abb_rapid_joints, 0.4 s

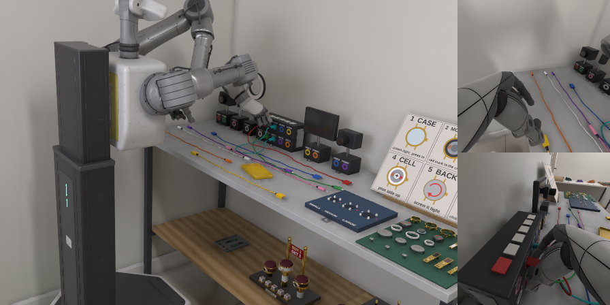R joints 100 3 -100 42 -107 94 -21, 740 50 81, 50 -1 -86, -3 -100 0, 6, tips 17 36 121, 18 67 123, 7 49 68, -12 47 60. L joints 128 11 -106 132 -79 88 55, 346 78 146, 58 0 -81, 0 -100 0, 17, tips 16 -27 122, 18 -74 123, 7 -47 80, -11 -44 71. Torso joints 634. Base. Camera -715 -1479 655, 60 73 -32, 78 -62 6
T_ROB_R: MoveAbsJ [99.8,3.4,-100.1,41.6,-107.1,94.0,-20.7], vmax, fine, tool0;
T_ROB_R: g_MoveTo 5.6;
T_ROB_R: Set_thumb [17.4,36.2,121.2];
T_ROB_R: Set_index [18.3,67.4,122.6];
T_ROB_R: Set_middle [7.2,48.5,67.7];
T_ROB_R: Set_ring [-11.6,46.6,60.0];
T_ROB_L: MoveAbsJ [128.3,11.4,-105.6,131.8,-78.8,88.3,55.4], vmax, fine, tool0;
T_ROB_L: g_MoveTo 16.6;
T_ROB_L: Set_thumb [15.9,-27.3,122.1];
T_ROB_L: Set_index [17.6,-73.6,123.3];
T_ROB_L: Set_middle [7.0,-46.7,79.8];
T_ROB_L: Set_ring [-10.9,-43.6,71.0];
Set_torso [634.3];
Set_base [0.0,0.0,0.0];

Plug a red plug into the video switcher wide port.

T_ROB_R: MoveAbsJ [99.8,3.3,-100.2,41.8,-107.3,94.0,-20.3], vmax, fine, tool0;
T_ROB_R: g_MoveTo 8.7;
T_ROB_R: Set_thumb [17.2,33.2,121.3];
T_ROB_R: Set_index [18.2,69.7,122.7];
T_ROB_R: Set_ring [-11.6,46.5,59.9];
T_ROB_L: MoveAbsJ [128.4,11.3,-105.5,131.9,-78.6,88.3,55.6], vmax, fine, tool0;
T_ROB_L: g_MoveTo 16.5;
T_ROB_L: Set_thumb [16.3,-26.7,122.2];
T_ROB_L: Set_middle [7.0,-46.9,79.5];
T_ROB_L: Set_ring [-10.8,-43.6,71.1];
Set_base [0.3,0.0,0.0];
